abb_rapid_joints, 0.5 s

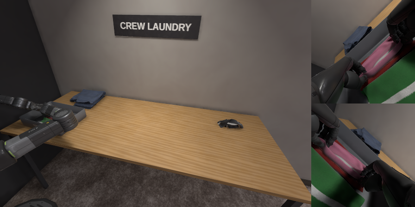R joints 112 27 -102 102 -127 64 -103, 597 -35 36, 12 3 -99, 98 18 13, 0, tips 18 51 120, 22 62 127, 4 52 123, -12 53 121, -28 55 109. L joints 126 39 -121 109 56 -52 79, 593 143 37, 12 -1 -99, -98 13 -13, 0, tips 17 -46 121, 22 -60 127, 4 -56 125, -12 -55 122, -28 -57 109. Torso joints 153. Base. Camera -70 -992 733, 83 26 -50, 31 -95 2
T_ROB_R: MoveAbsJ [111.5,27.1,-102.2,102.0,-126.9,64.3,-103.3], vmax, fine, tool0;
T_ROB_R: g_MoveTo 0.0;
T_ROB_R: Set_thumb [17.7,50.7,120.1];
T_ROB_R: Set_index [21.9,62.0,127.1];
T_ROB_R: Set_middle [3.9,51.7,123.5];
T_ROB_R: Set_ring [-12.3,52.8,121.1];
T_ROB_R: Set_little [-27.8,54.7,109.0];
T_ROB_L: MoveAbsJ [126.2,39.4,-121.2,109.2,56.3,-51.7,78.9], vmax, fine, tool0;
T_ROB_L: g_MoveTo 0.0;
T_ROB_L: Set_thumb [17.1,-45.8,121.5];
T_ROB_L: Set_index [22.3,-60.2,126.6];
T_ROB_L: Set_middle [3.6,-56.4,124.6];
T_ROB_L: Set_ring [-12.3,-54.5,121.5];
T_ROB_L: Set_little [-27.5,-56.5,109.4];
Set_torso [153.1];
Set_base [0.0,0.0,0.0];

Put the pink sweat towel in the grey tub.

T_ROB_R: MoveAbsJ [112.1,27.1,-101.7,102.3,-123.3,65.6,-104.6], vmax, fine, tool0;
T_ROB_R: g_MoveTo 20.8;
T_ROB_R: Set_thumb [14.5,29.2,124.2];
T_ROB_R: Set_index [20.8,63.5,124.5];
T_ROB_R: Set_middle [4.4,65.2,125.4];
T_ROB_R: Set_ring [-12.4,64.0,121.2];
T_ROB_R: Set_little [-27.8,66.2,109.0];
T_ROB_L: MoveAbsJ [126.8,39.4,-121.0,109.6,60.3,-52.5,76.9], vmax, fine, tool0;
T_ROB_L: g_MoveTo 18.7;
T_ROB_L: Set_thumb [14.5,-29.9,124.8];
T_ROB_L: Set_index [20.8,-62.1,125.0];
T_ROB_L: Set_middle [3.8,-63.2,125.3];
T_ROB_L: Set_ring [-12.3,-63.5,121.6];
T_ROB_L: Set_little [-27.7,-65.6,109.5];
Set_base [0.0,-0.1,0.0];
